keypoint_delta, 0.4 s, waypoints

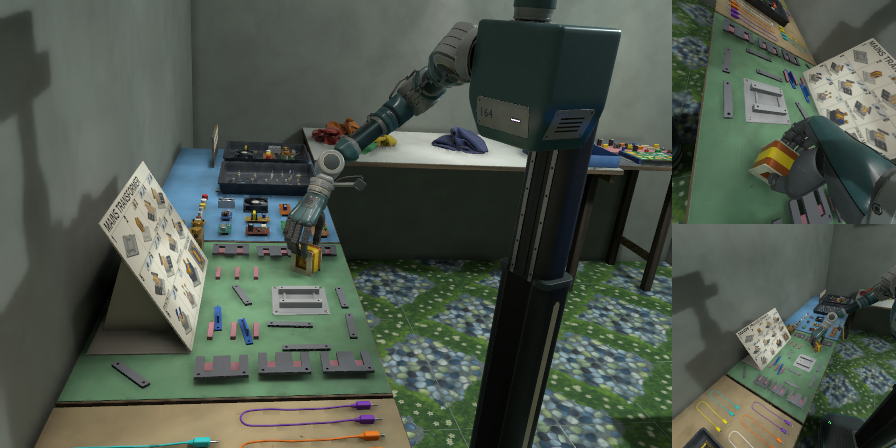R -29 581 1343, -1 100 0, -48 0 -88, 42, tips 16 19 124, 21 76 125, 4 76 125, -13 75 122, -27 73 109. Base. Camera 644, 2 35 93, 100 -7 0

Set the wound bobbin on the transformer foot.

R499488499493501486508501513t501527493i499483497m500490498r500497499l500498500 B500500500
